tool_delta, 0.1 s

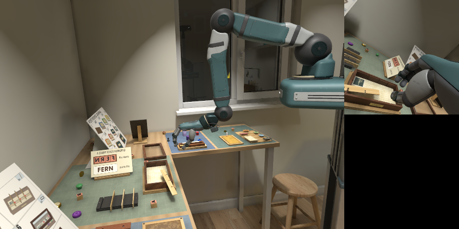R 18 335 882, -41 91 3, -88 -40 25, 20, tips 15 29 124, 24 65 126, 7 64 125. Base. Camera 503, -1 21 98, 100 5 0

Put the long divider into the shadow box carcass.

R500499499500500500499t500500500i500499500m500500500 B453498545
